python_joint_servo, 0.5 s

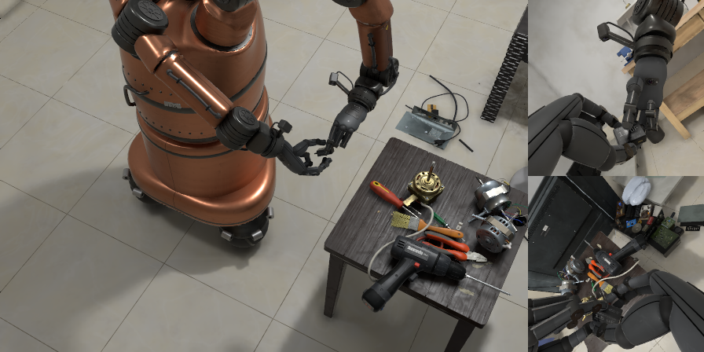R joints -41 101 37 49 0 34 45, 212 486 318, -85 49 -21, 47 49 -74, 27, tips 12 19 105, 20 59 105, 5 59 105, -8 34 54. L joints 74 38 -24 120 -90 -88 16, 201 495 323, 58 -14 -80, -81 -13 -57, 9, tips 13 -24 104, 13 -55 105, 5 -37 55, -8 -34 49. Torso joints 9. Camera 1039 821 1460, -50 -30 -81, -48 88 -2
right.servo_j([-0.712, 1.756, 0.640, 0.849, -0.005, 0.586, 0.794])
right.gripper.move(0.027)
right.move_thumb(0.012, 0.019, 0.105)
right.move_index(0.020, 0.059, 0.105)
right.move_middle(0.005, 0.059, 0.105)
right.move_ring(-0.008, 0.034, 0.054)
left.servo_j([1.287, 0.656, -0.425, 2.089, -1.580, -1.532, 0.274])
left.gripper.move(0.009)
left.move_thumb(0.013, -0.024, 0.104)
left.move_index(0.013, -0.055, 0.105)
left.move_middle(0.005, -0.037, 0.055)
left.move_ring(-0.008, -0.034, 0.049)
torso.move(0.009)

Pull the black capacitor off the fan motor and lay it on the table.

right.servo_j([-0.679, 1.735, 0.637, 0.871, -0.007, 0.600, 0.781])
right.gripper.move(0.081)
right.move_thumb(0.012, -0.011, 0.103)
right.move_index(0.020, 0.087, 0.105)
right.move_middle(0.005, 0.090, 0.105)
right.move_ring(-0.008, 0.034, 0.056)
left.servo_j([1.294, 0.658, -0.428, 2.098, -1.572, -1.532, 0.275])
left.gripper.move(0.000)
left.move_thumb(0.016, -0.043, 0.097)
left.move_index(0.016, -0.036, 0.098)
left.move_middle(0.005, -0.038, 0.052)
left.move_ring(-0.008, -0.036, 0.046)
